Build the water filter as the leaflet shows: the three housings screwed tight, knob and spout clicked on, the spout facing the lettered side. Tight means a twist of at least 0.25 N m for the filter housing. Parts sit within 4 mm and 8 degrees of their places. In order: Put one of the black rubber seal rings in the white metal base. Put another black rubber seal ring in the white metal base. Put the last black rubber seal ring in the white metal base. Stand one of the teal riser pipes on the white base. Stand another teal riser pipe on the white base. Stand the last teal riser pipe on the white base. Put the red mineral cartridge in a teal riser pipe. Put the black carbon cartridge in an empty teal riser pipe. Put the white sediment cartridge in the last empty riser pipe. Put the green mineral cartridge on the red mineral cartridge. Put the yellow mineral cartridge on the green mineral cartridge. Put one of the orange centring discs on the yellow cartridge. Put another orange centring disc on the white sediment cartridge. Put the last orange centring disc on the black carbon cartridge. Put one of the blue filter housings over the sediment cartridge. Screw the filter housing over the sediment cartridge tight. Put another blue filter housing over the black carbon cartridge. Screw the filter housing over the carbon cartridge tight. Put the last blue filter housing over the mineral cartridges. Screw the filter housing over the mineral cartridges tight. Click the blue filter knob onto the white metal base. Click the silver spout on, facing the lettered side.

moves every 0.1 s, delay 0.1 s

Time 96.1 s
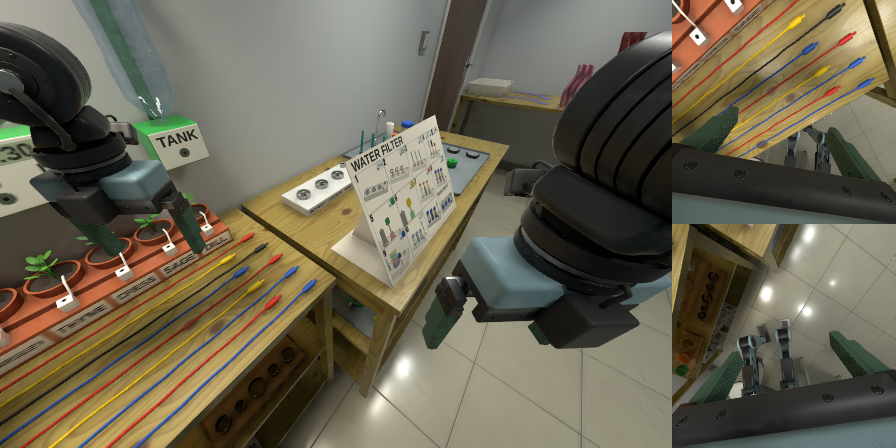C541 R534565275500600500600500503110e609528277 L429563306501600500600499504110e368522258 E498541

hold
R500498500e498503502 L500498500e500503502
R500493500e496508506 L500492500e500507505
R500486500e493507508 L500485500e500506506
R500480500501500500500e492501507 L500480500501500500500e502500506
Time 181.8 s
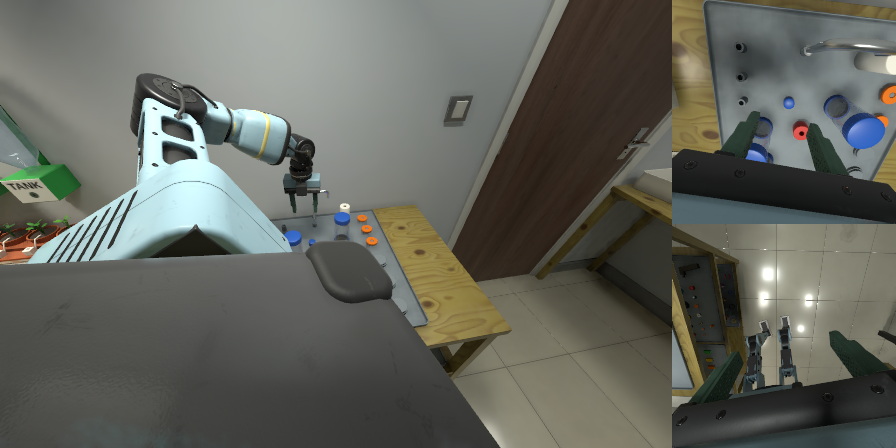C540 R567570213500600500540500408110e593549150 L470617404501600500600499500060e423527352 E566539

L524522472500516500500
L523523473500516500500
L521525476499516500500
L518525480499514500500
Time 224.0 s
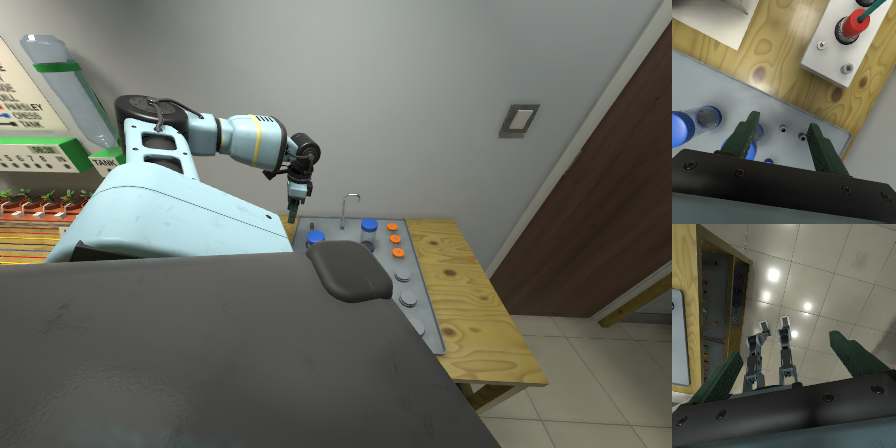C540 R567570213500600500540500408110e593550150 L460610390474596494479500598061e416533350 E566539

L530503468500481499500
L529503467500481499500
L529503467501482498500e506509505
L528502466501482498500e504509504
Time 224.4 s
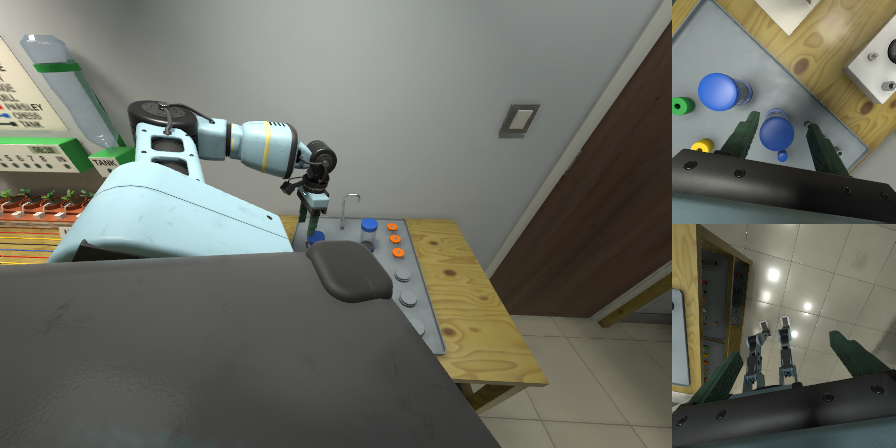C540 R567570213500600500540500408110e593550150 L474612376478597488452500588061e418535352 E566539

L527502465501481498500
L526503465501481499500
L525504465500481499500
L526507464500481499500
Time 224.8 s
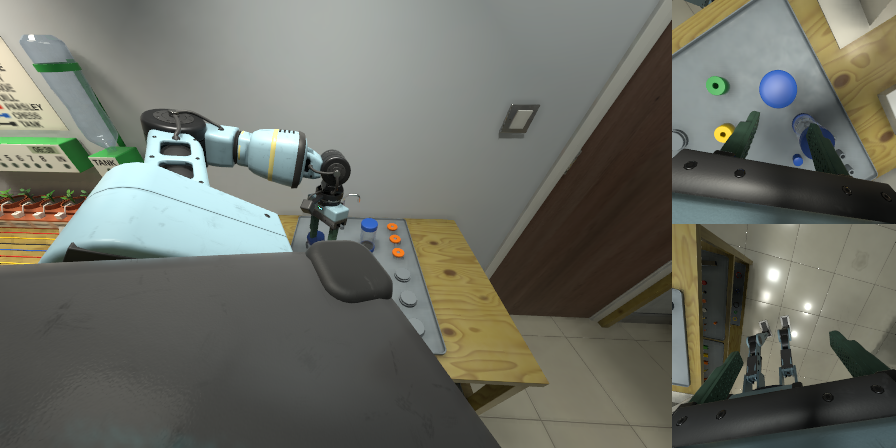C540 R567570213500600500540500408110e593550150 L485612360484598485429500571061e421539354 E566539

L525509465501481499500
L525512466501481499500
L523516468501481499500
L521523471502481499500
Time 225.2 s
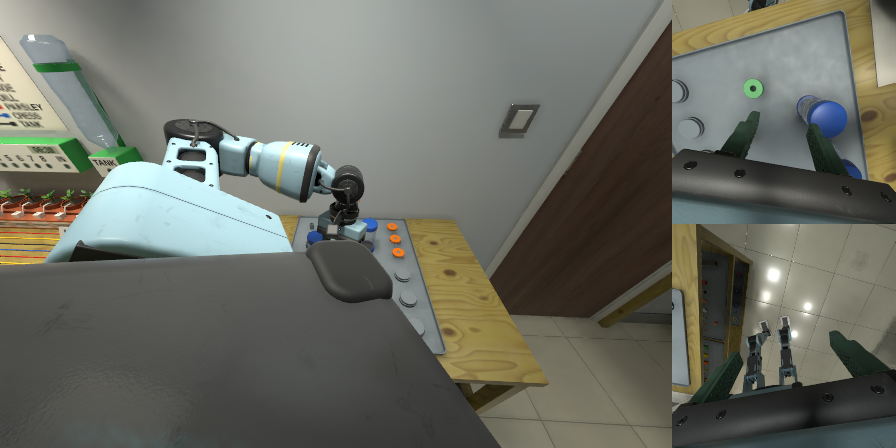C540 R567570213500600500540500408110e593550150 L497616345490598482412500548061e427544357 E566539

L519528474502481499500
L514533480501482499500
L509535488501483499500
L505531494501488499500
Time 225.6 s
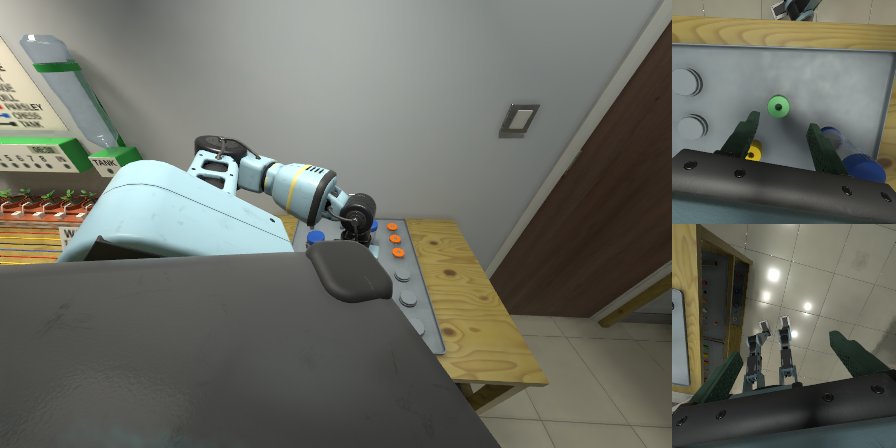C540 R567570213500600500540500408110e593550150 L505628334496598482402500521061e434553360 E566539

L502523498501493500500
L500513500500497500500
L500504500
hold
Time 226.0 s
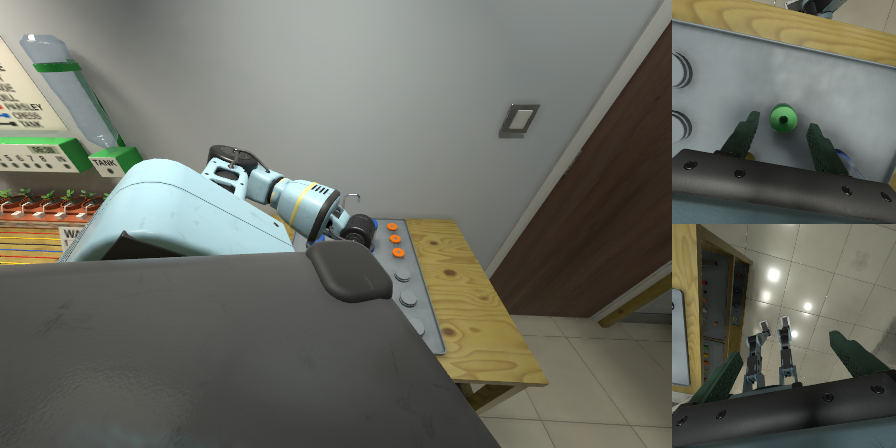C540 R567570213500600500540500408110e593550150 L506639332499598482400500509061e437557361 E566539

hold
L500513500
L500526501
L499527500
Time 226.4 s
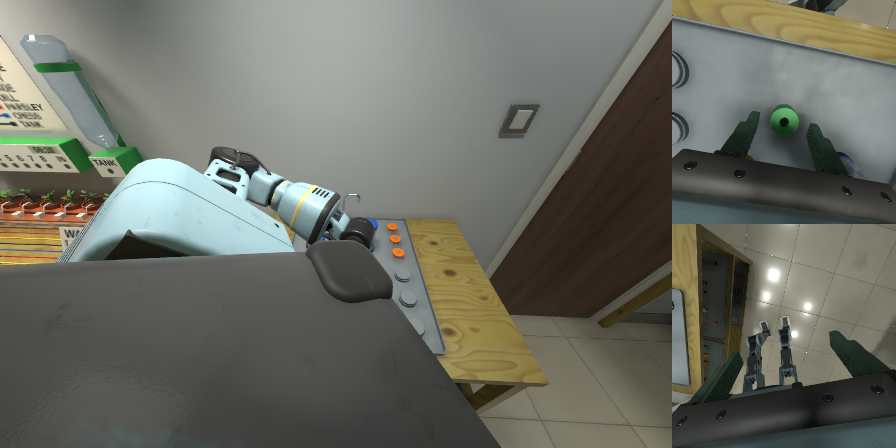C540 R567570213500600500540500408110e593550150 L506643332499598482400500509061e437558361 E566539

L499520500
L500511500
L500503500501500500500
hold
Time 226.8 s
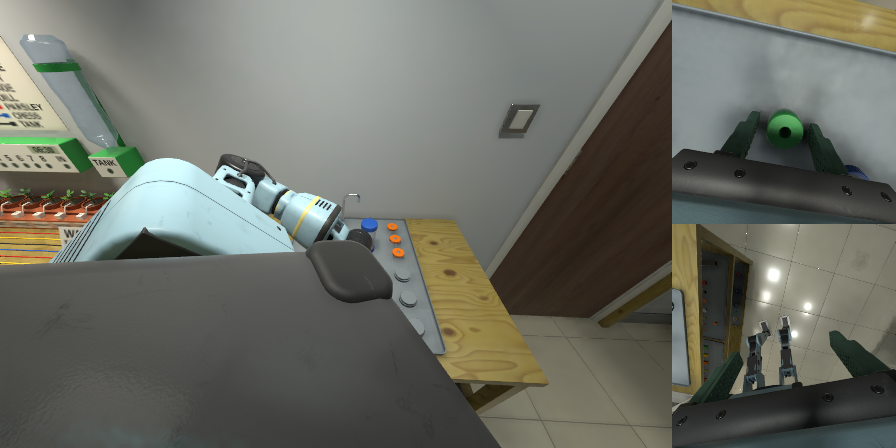C540 R567570213500600500540500408110e593550150 L506650332499598482400500508061e439563361 E566539

L500500500500500500474
hold
hold
hold
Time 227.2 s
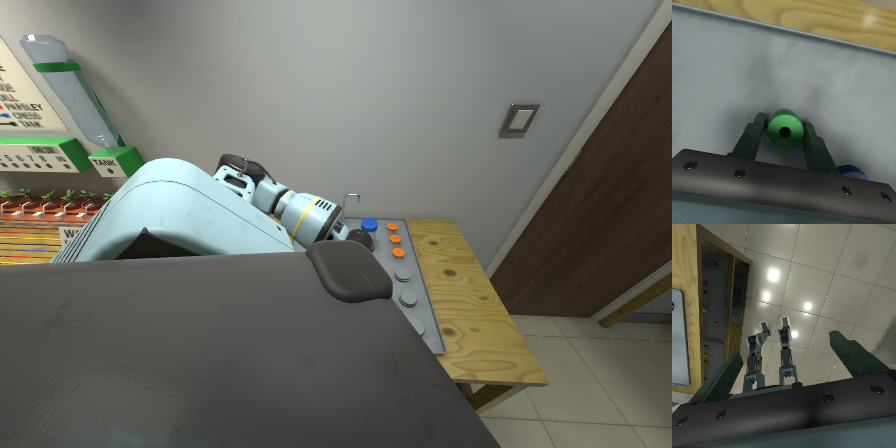C540 R567570213500600500540500408110e593550150 L506650332499598483400500509041e439563360 E566539

hold
hold
L500500500500500500493
L500500500500500500504
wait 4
L500487500
L500472500
L499459501500501500500
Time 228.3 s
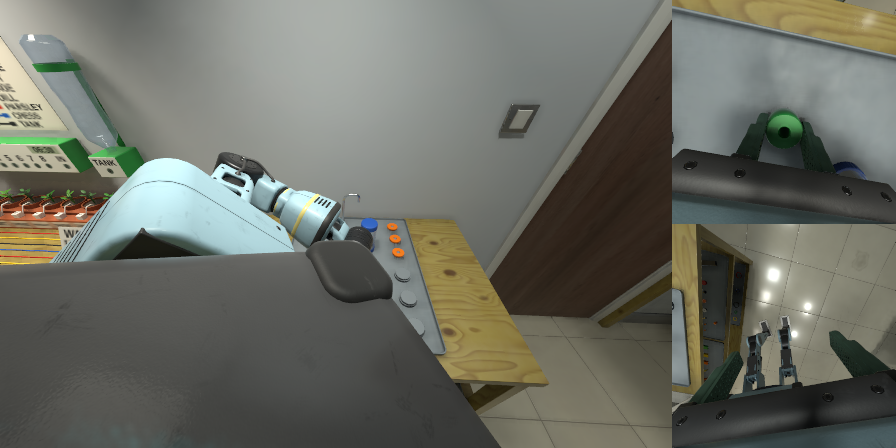C540 R567570213500600500540500408110e593550150 L506646332499599483400500509040e439562360 E566539

L496452502500503500500
L489452508500506500500
L480457514500508501500
L471464520499508501500e468467486
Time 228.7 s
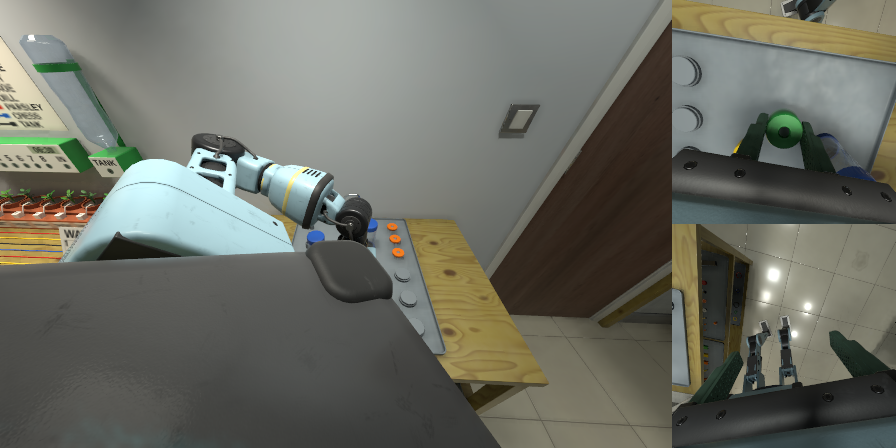C540 R567570213500600500540500408110e593550150 L502626335498599484401501515040e432551360 E566539

L465470525499509500500
L462476528500509500500
L460481529500509500500
L458485530500509500500
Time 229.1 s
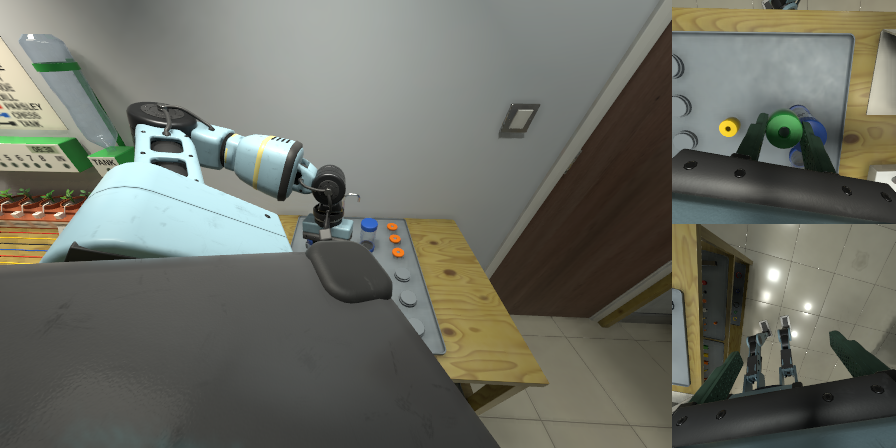C540 R567570213500600500540500408110e593549150 L487613346496599484404501528040e418535351 E566539

L457488531500509500500
L457490531500509501500e479484478
L457491531500509501500e482489480
L457493531500509500500e485490482
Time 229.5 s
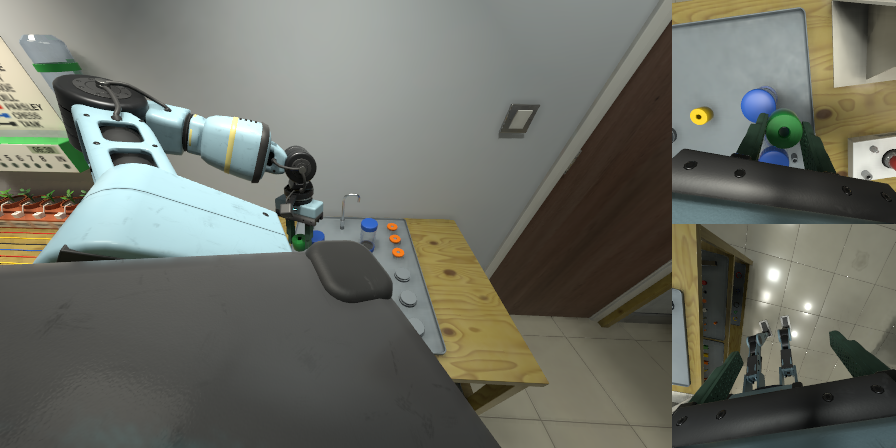C540 R567570213500600500540500408110e594550150 L468608360494599485409501541040e407525341 E566539

L456494531500509500500e488493484
L457493532501509500500e490495487
L457494531500510501500e493498490
L457494531500510501500e494499493
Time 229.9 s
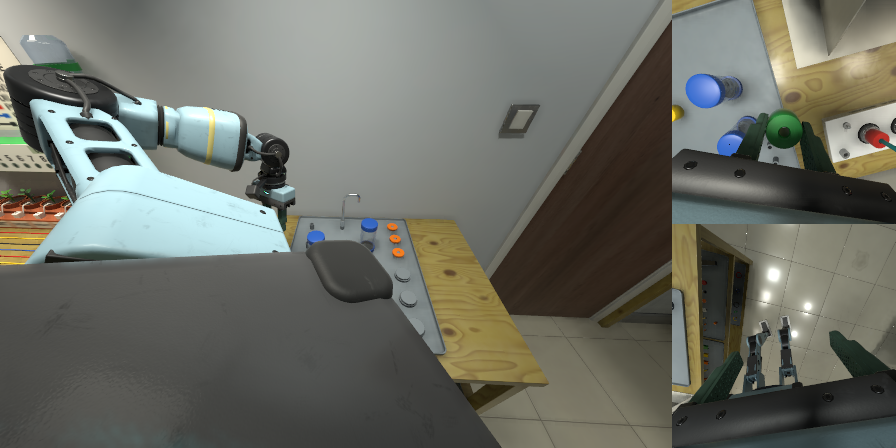C540 R567570213500600500540500408110e594550150 L449606374492599486415501553040e401522333 E566539

L457494531500509500500e495501495
L457493532501509500500e496503497
L456495531501509501500e499505500
L457495532501509501500e500506503
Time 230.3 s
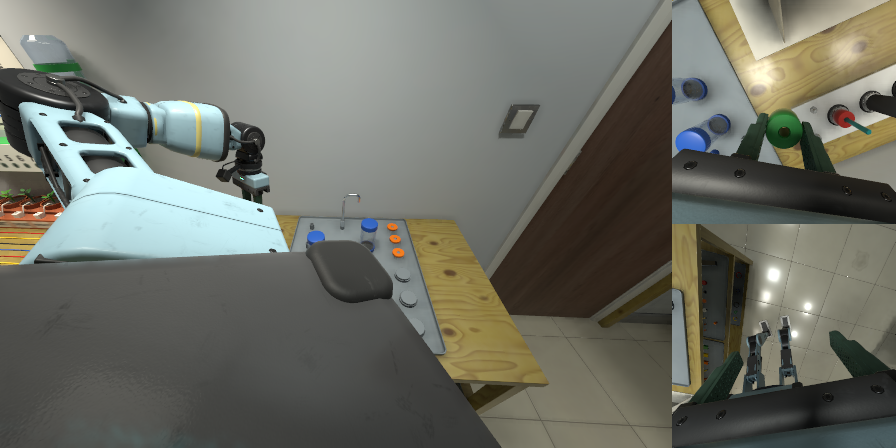C540 R567570213500600500540500408110e593550150 L430603387490599487423501564040e399523331 E566539

L458497531500509500500
L461501528500509500500
L467507525501508501500
L478512517501505501500
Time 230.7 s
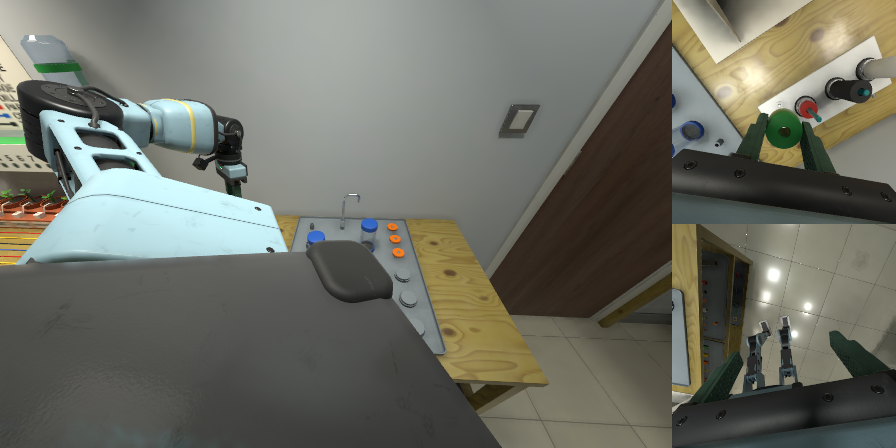C540 R567570213500600500540500408110e594550150 L412603400489599489432501574040e400526334 E566539

L489515510500503500500
L496510504500502500500
hold
L501500500
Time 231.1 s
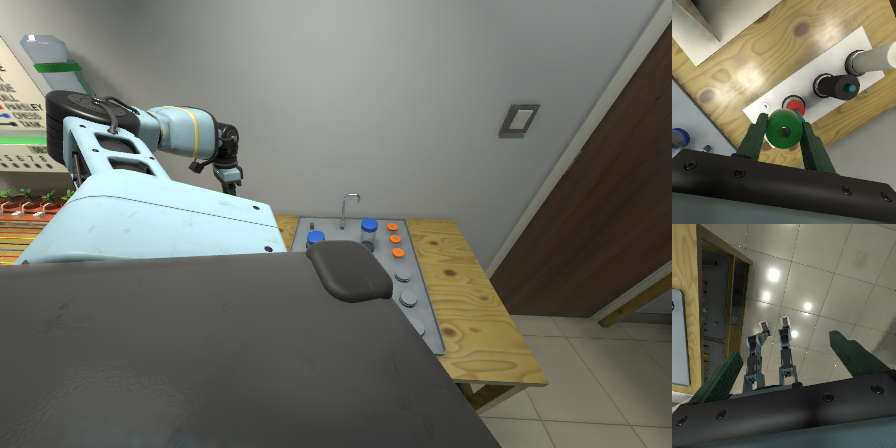C540 R567570213500600500540500408110e593550150 L407607404488599490436500577040e402530337 E566539

L501500500
L500501501
L495505506
L490510512
L489511514
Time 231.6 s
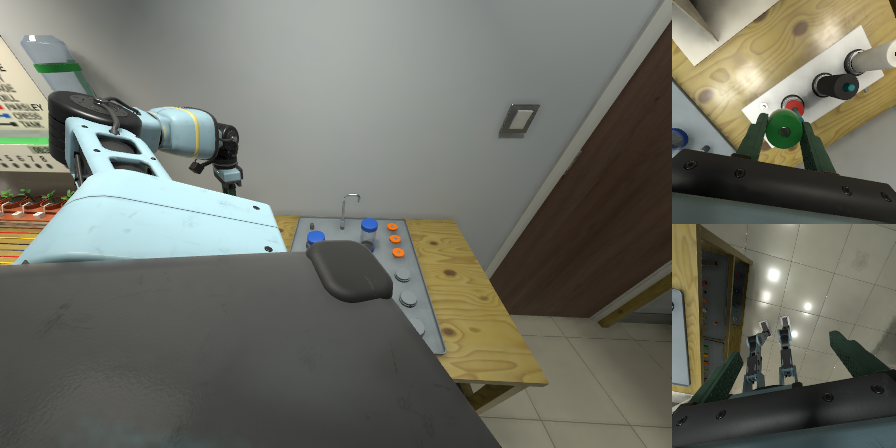C540 R567570213500600500540500408110e593550150 L406608405488599490436500577040e402530338 E566539

L491509512
L495506506
L499505501
L500505500
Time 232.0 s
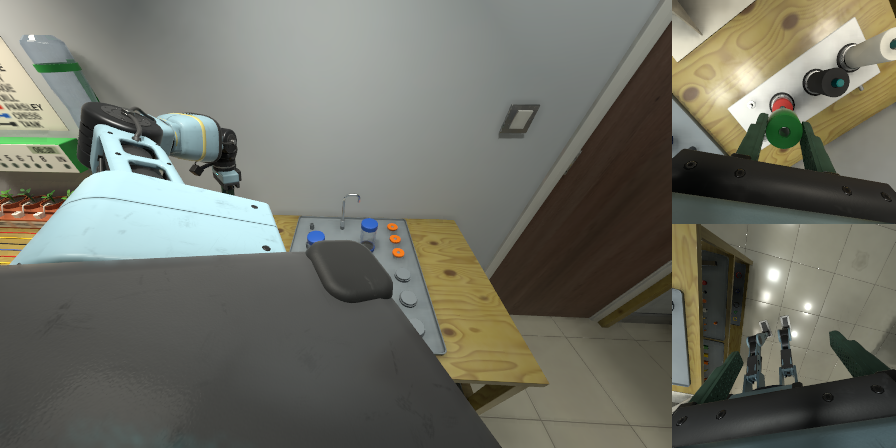C540 R567570213500600500540500408110e593550150 L403612410488599490436500577040e405534342 E566539

L500506500
L500506500
L500505500
hold
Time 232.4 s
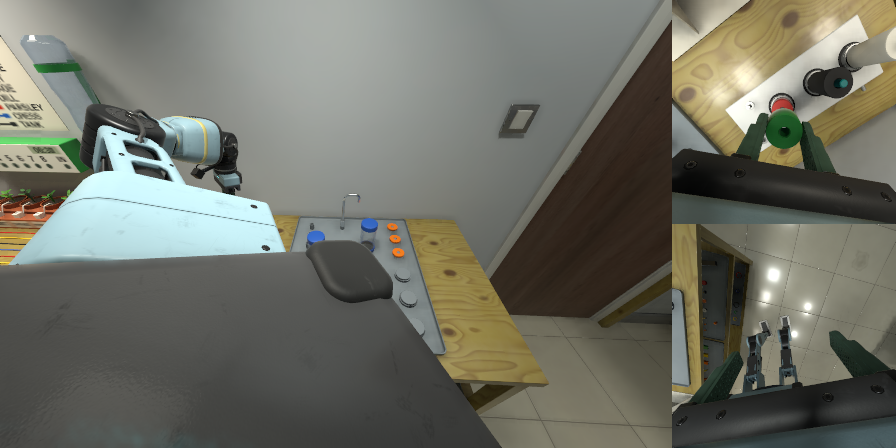C540 R567570213500600500540500408110e593550150 L403615410488599490436500577040e406535343 E566539

hold
hold
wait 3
Le498503499
L499500500
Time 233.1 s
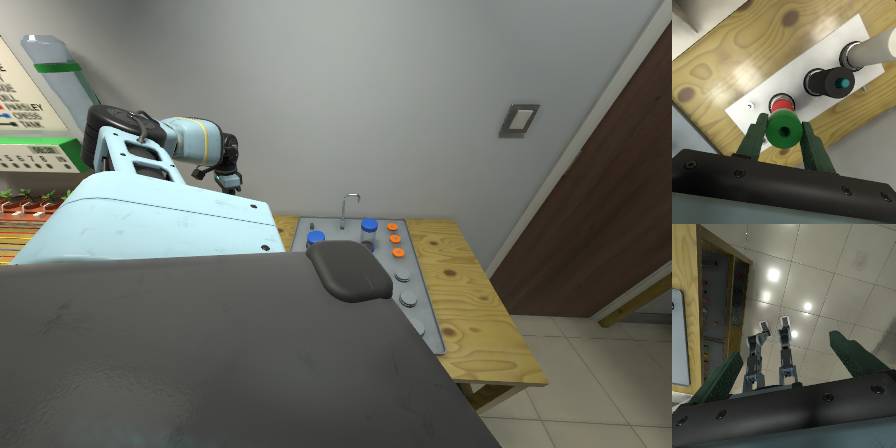C540 R567570213500600500540500408110e593550150 L403615410488599490436500577040e406535343 E566539

hold
hold
L501511500
L501522500
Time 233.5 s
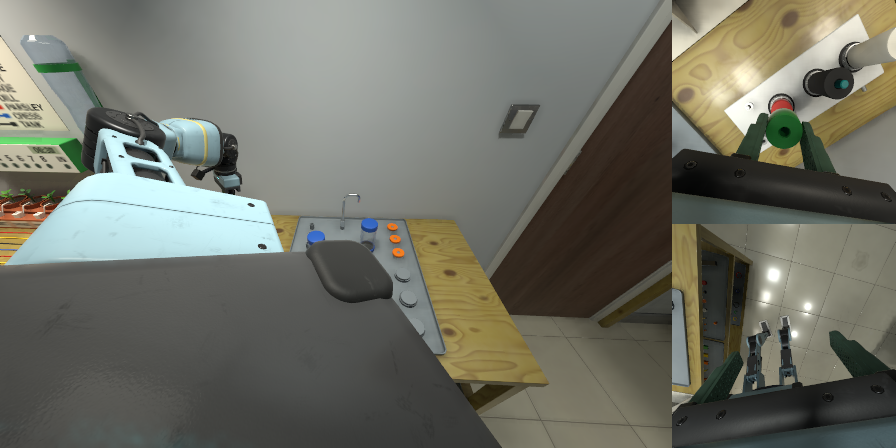C540 R567570213500600500540500408110e593550150 L402615410488599490436500577040e405536342 E566539

L500529500
L500530500
L500524500
L500517500
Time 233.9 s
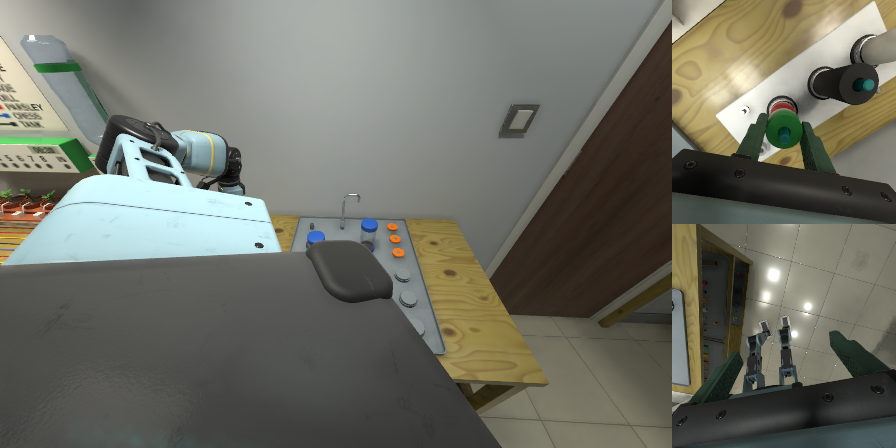C540 R567570213500600500540500408110e593550150 L402627410488599490436500576040e408540345 E566539

L500510500
L500504500500500500512
L500501500
hold
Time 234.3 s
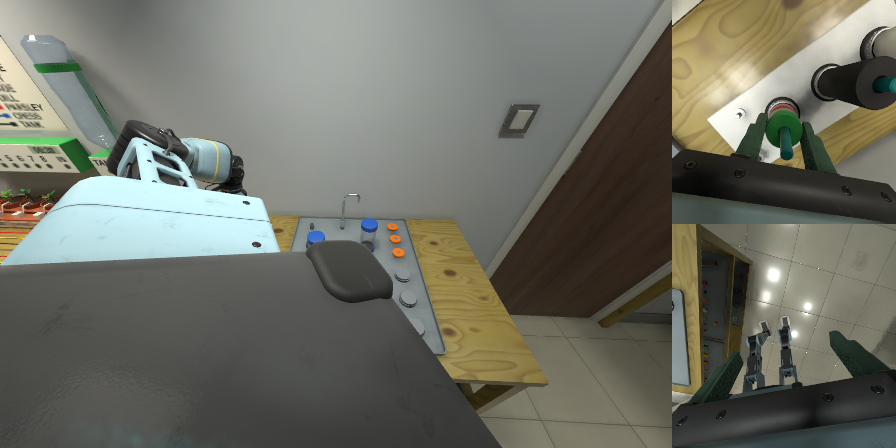C540 R567570213500600500540500408110e593550150 L402632410488599490436500576048e410543347 E566539

hold
hold
hold
L500486500
L500471500e490490490
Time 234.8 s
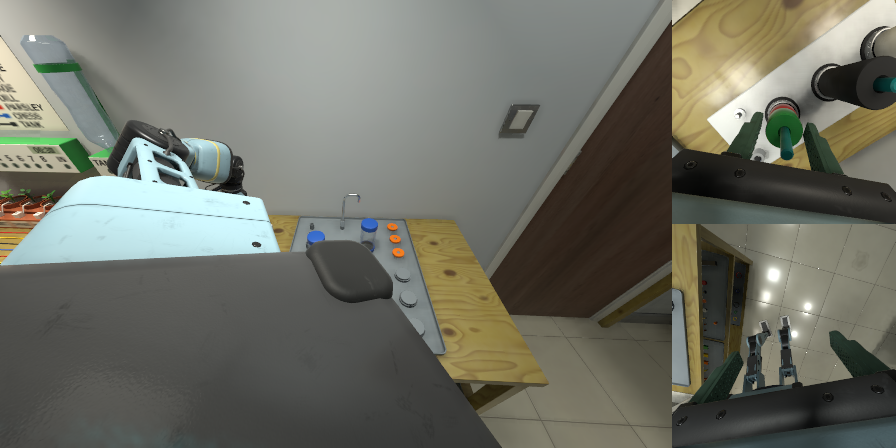C540 R567570213500600500540500408110e593550150 L403632410488599489436500577052e410543347 E566539

L499459500
L501454499
L508457496500500500500
L518466492501500499508
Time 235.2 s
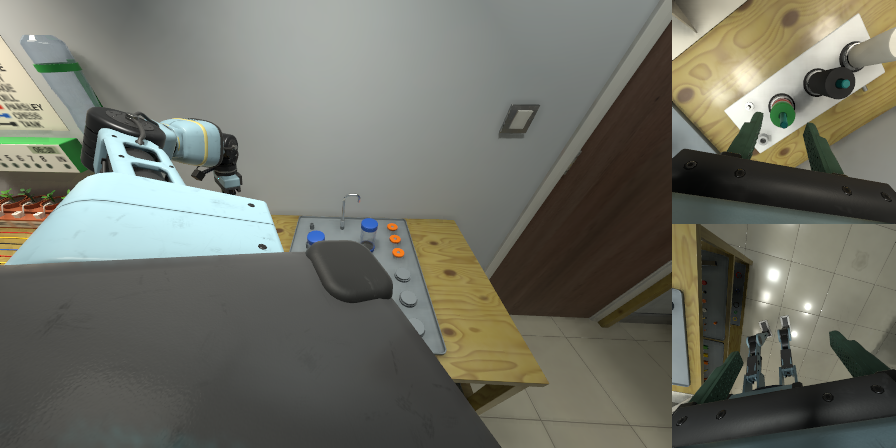C540 R567570213500600500540500408110e594550150 L403613410488599490436500576052e405536342 E566539

L532479486
L543491480501500499500e492490489
L549500478501500498500
L550504478
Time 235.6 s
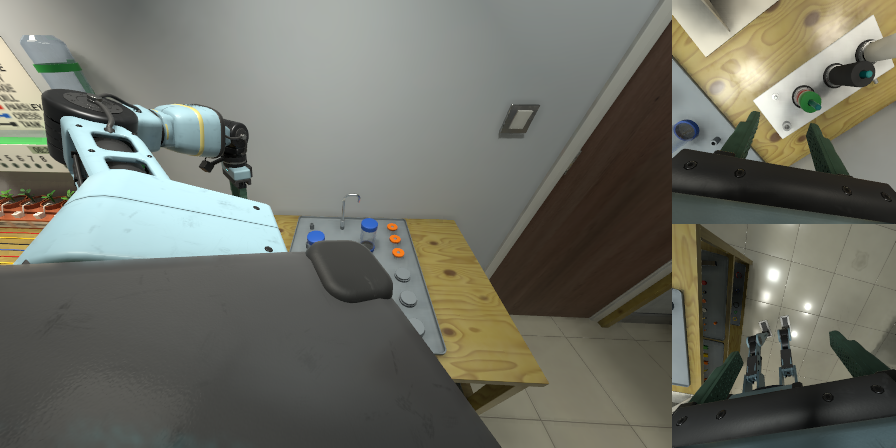C540 R567570213500600500540500408110e593550150 L418605403489599492436499577060e402529337 E566539

L550507477500500498500
L551508477501500498500
L550508477501500498500e504503505
L549508477501500498500
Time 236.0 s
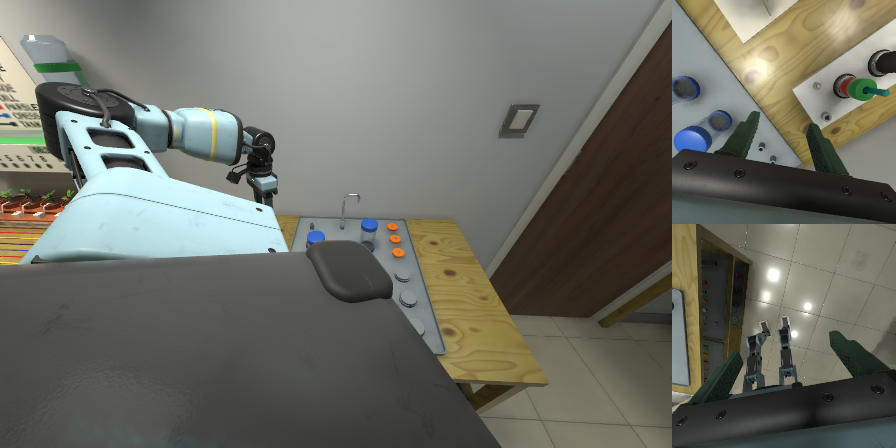C540 R567570213500600500540500408110e593550150 L440608392491599493436499577060e402527337 E566539

L550508478501500498500
L550508478501500498500
L550508477
L550508478501500498500
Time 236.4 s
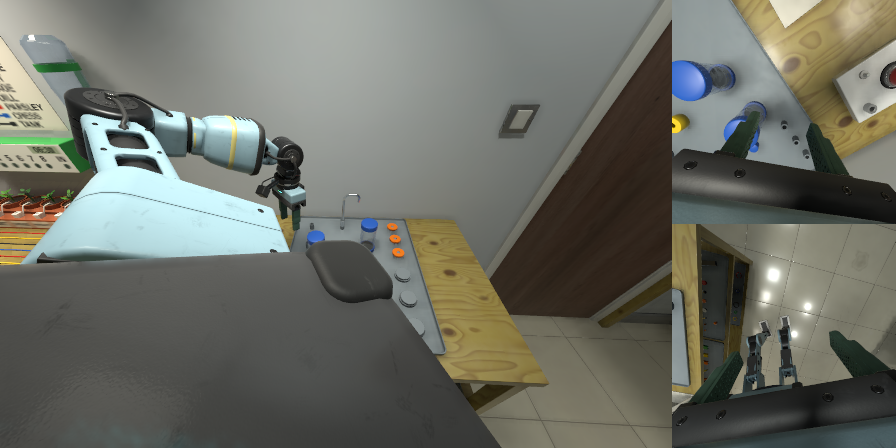C540 R567570213500600500540500408110e593550150 L462612382494600495436500577060e406529341 E566539

L550508478501500498500e517517518
L550508477501500498500e522521520
L550509477501500498500e524522520
L549511478501500498500
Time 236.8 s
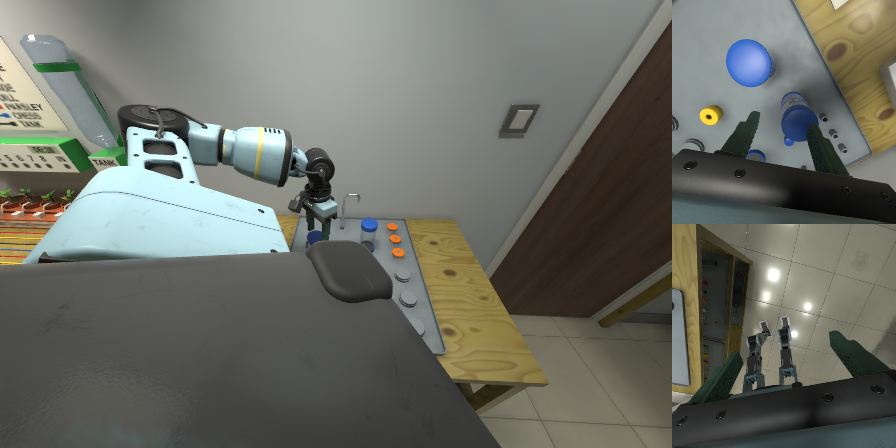C540 R567570213500600500540500408110e593550150 L484615372496600496436500577060e415536350 E566539

L548513479501500498500
L548516478
L546520479501500499500
L544524481502500498500
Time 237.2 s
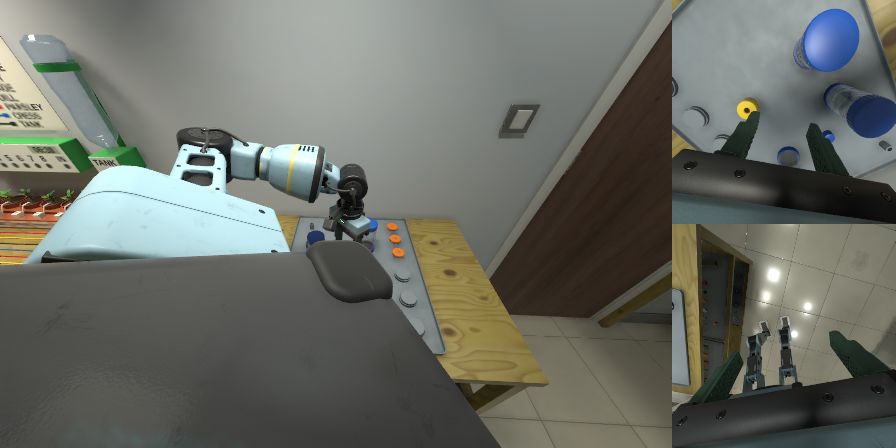C540 R567570213500600500540500408110e593550150 L505622362498600497436501576060e429547358 E566539

L536529484
L525532488501500498500
L514529493
L506523497
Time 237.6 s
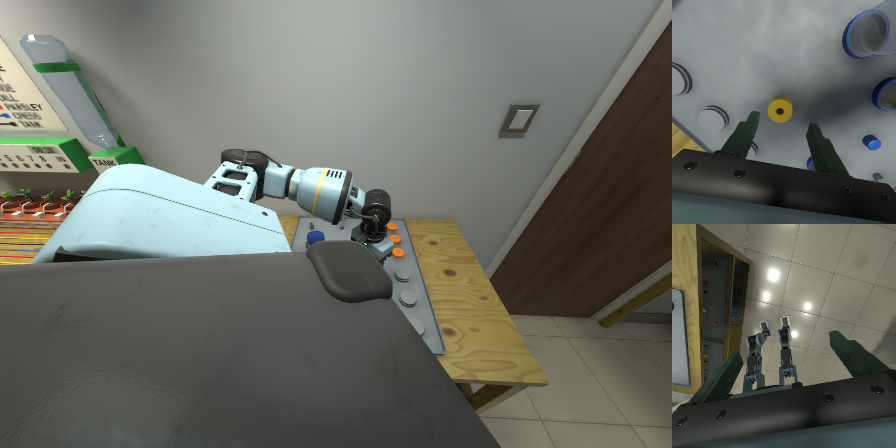C540 R567570213500600500540500408110e593550150 L519634356500600499435501576060e443559362 E566539

L502513499
hold
hold
L500513501
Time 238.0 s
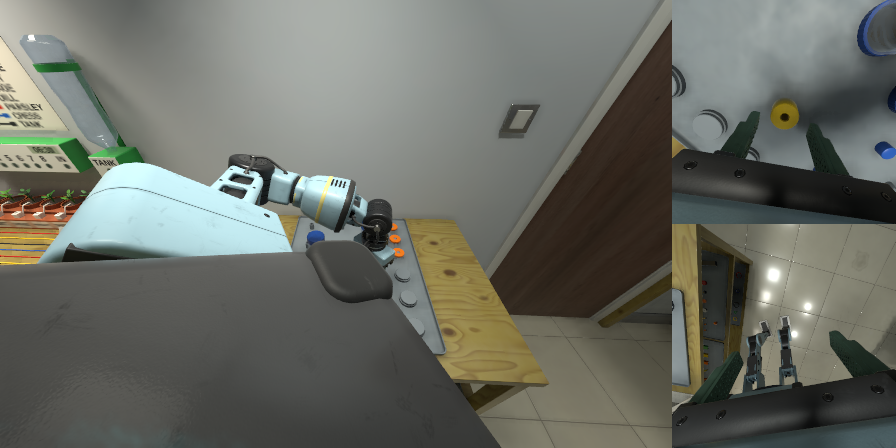C540 R567570213500600500540500408110e593550150 L520639355501600499435501576060e446562362 E566539

L500526502501501500500
L500527501
L500519501
L500510500
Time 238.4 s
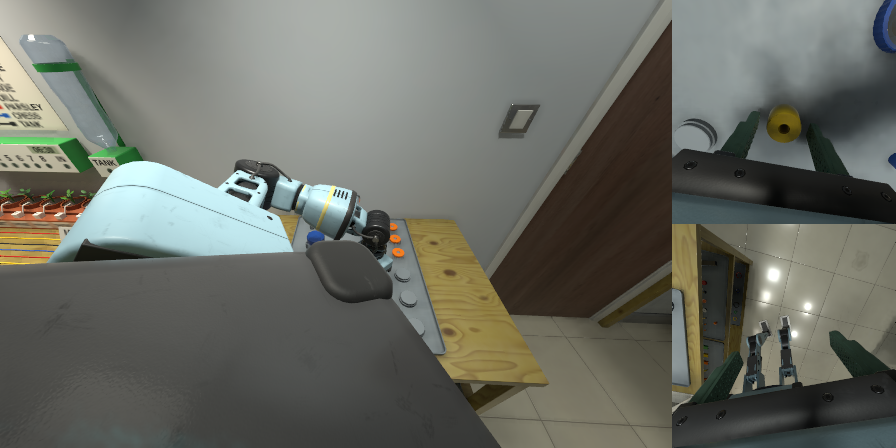C540 R567570213500600500540500408110e593550150 L520649356500600500436500577060e447566362 E566539

hold
L500500500
L500500500500500500474
hold
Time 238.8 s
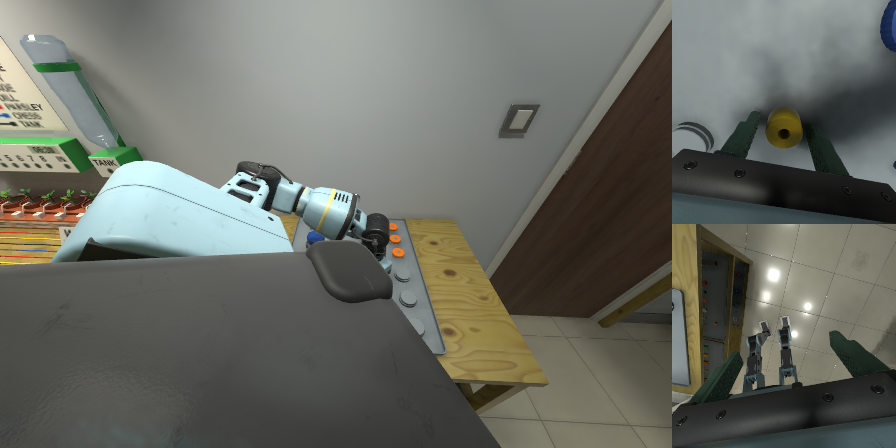C540 R567570213500600500540500408110e593550150 L520650356501600500436500577060e448567362 E566539

L500500500
hold
hold
hold
L500486500500500500494
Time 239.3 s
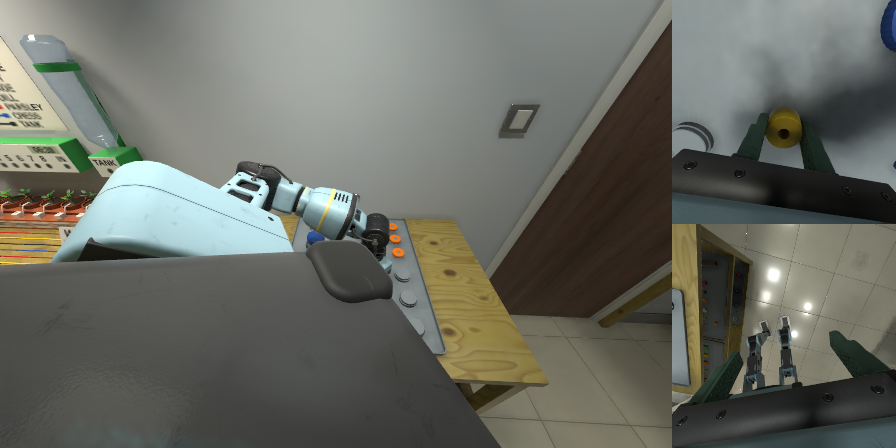C540 R567570213500600500540500408110e593550150 L520650356501600500436500577040e448567362 E566539

L498472501
L492461504
L484457506
L474459510
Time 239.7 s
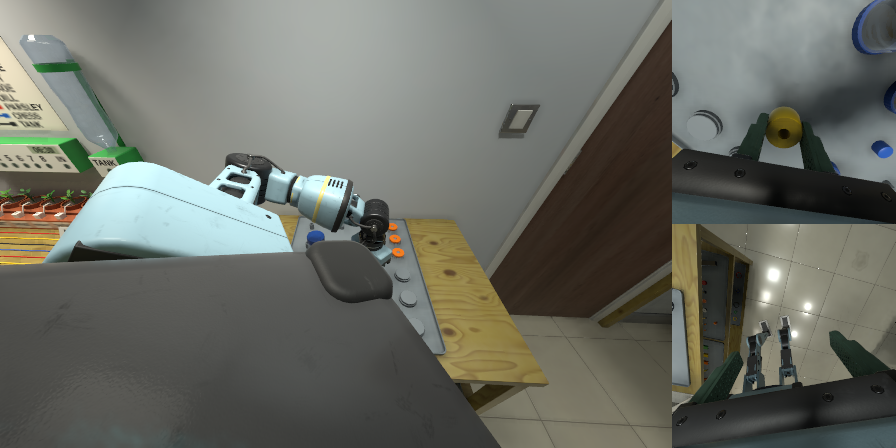C540 R567570213500600500540500408110e593550150 L518637357501600500436500577039e444562362 E566539

L466464514
L459470516
L456474517
L455478518e462470480
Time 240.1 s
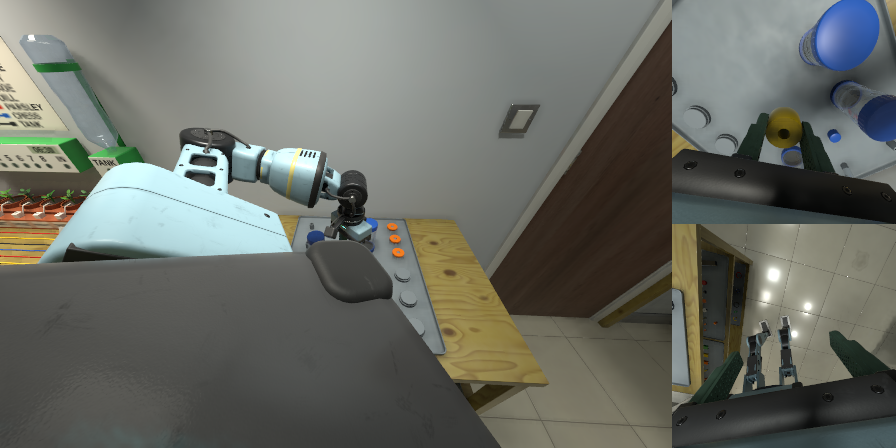C540 R567570213500600500540500408110e593550150 L502622363501600501436500577039e430548359 E566539

L453481518
L453484519
L452486519
L451488519
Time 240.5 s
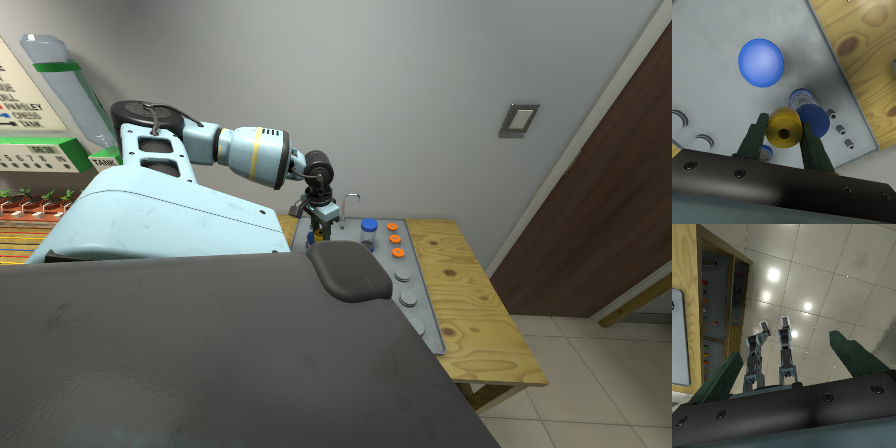C540 R567570213500600500540500408110e593550150 L482614372501600501436500577039e414534349 E566539

L451488520e475484474
L452489520e478489476
L452489519e481490477
L451489519e484492479
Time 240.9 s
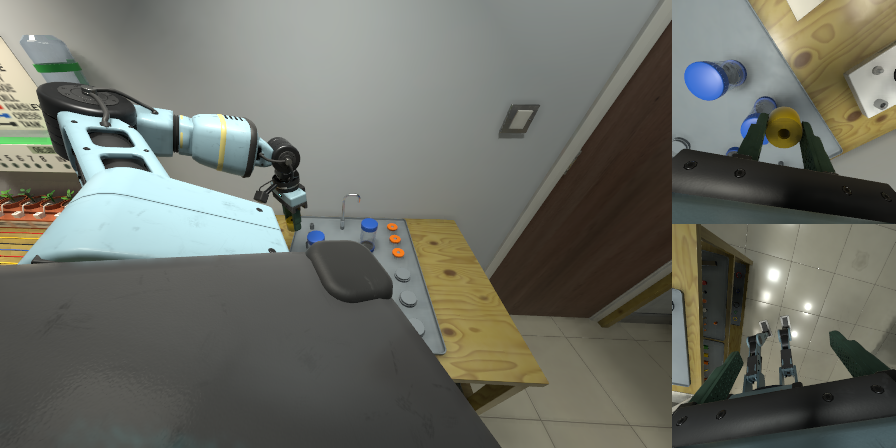C540 R567570213500600500540500408110e594550150 L460609380501600501436500577039e403527338 E566539

L451489520
L452489520
L452489519
L451490519
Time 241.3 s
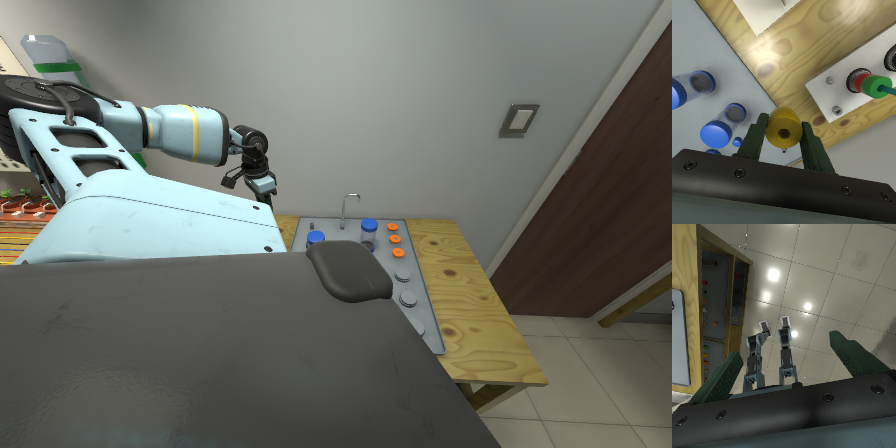C540 R567570213500600500540500408110e593550150 L439604389501600501436500577039e397524329 E566539

L451491520e493506492
L451494520
L452499519
L457508517
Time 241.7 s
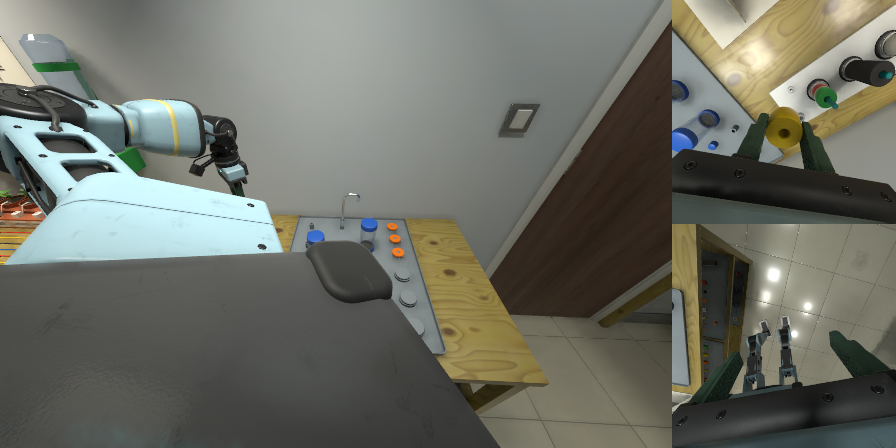C540 R567570213500600500540500408110e593550150 L417600398501600501436500577039e394525326 E566539

L466516514
L479519509
L490518504
L497511501
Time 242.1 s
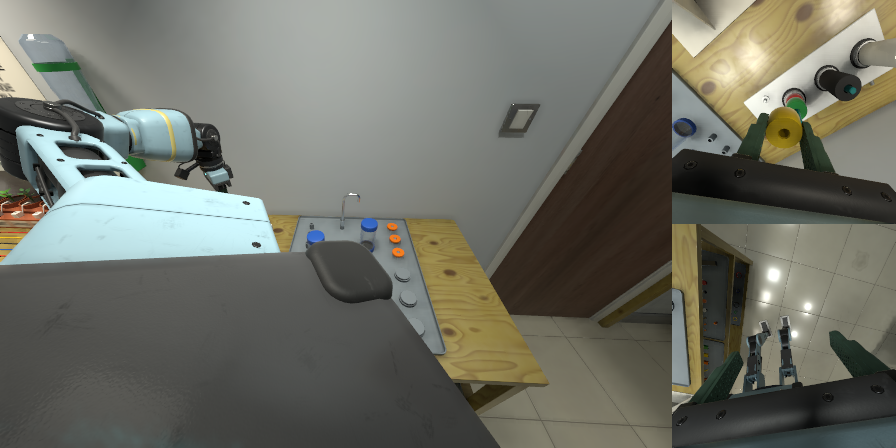C540 R567570213500600500540500408110e593549150 L404607403501600501436500577039e394530328 E566539

L500504500
hold
hold
L499502508500500499500
L498504516
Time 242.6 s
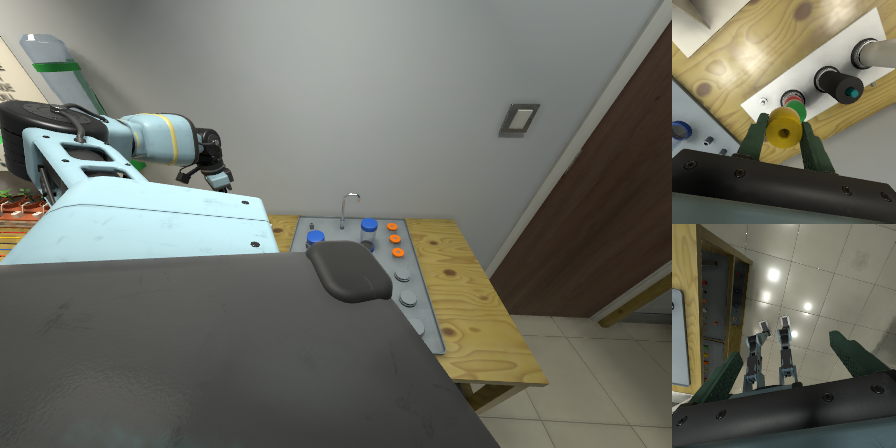C540 R567570213500600500540500408110e593549150 L404609403500600501436499577039e394531329 E566539

L498505517
L498505514
L498505507
L499505502500500500500
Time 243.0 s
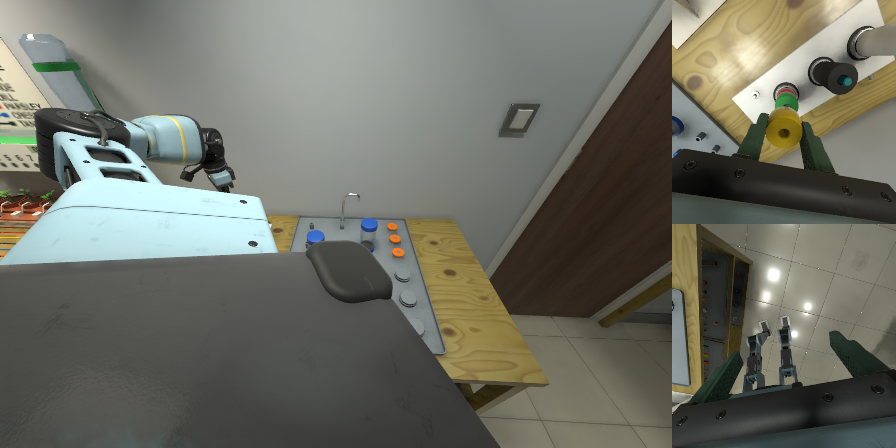C540 R567570213500600500540500408110e593549150 L403611409501600501436500577039e398535335 E566539

L499505500
L500505500
L501505500
L501505500e499505501
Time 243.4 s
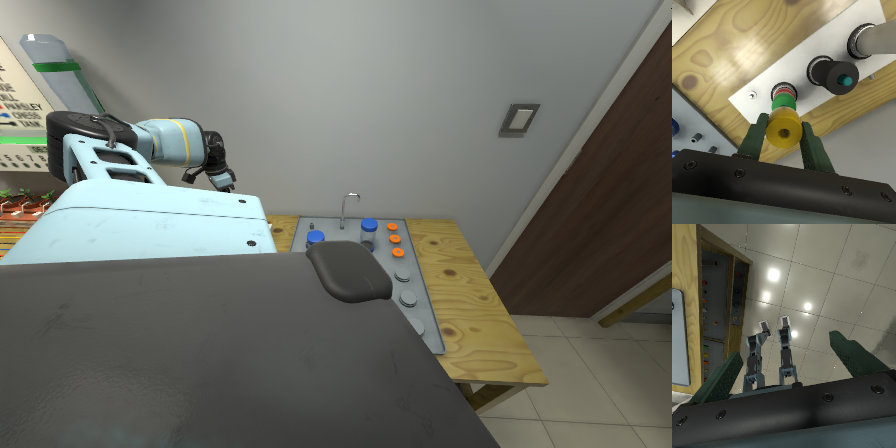C540 R567570213500600500540500408110e593549150 L402613410502600501436500577039e399536336 E566539

L500503500
hold
hold
hold
